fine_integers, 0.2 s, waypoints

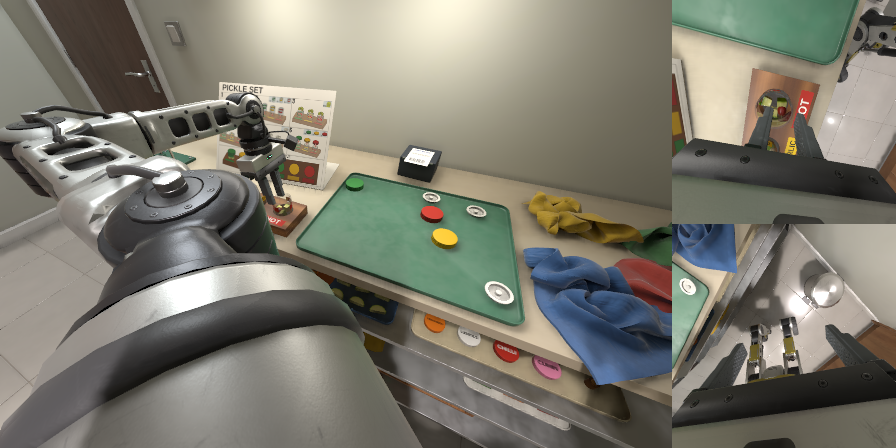R 372 -156 315, 0 0 -100, 0 -100 0, 110. L 172 596 85, 10 -14 -98, -79 -62 0, 30. Base. Head 63 42. Camera 79 74 438, 34 66 -67, 89 -46 0
37213,-15575,31549,31407,7,-5,11000,17217,59561,8532,27457,-13353,2366,2991,0,0,0,10914,7276

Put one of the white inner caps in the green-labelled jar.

37213,-15577,31554,31408,5,-3,11000,17479,59536,8781,27483,-13296,2440,2991,-20,5,4,10894,7272
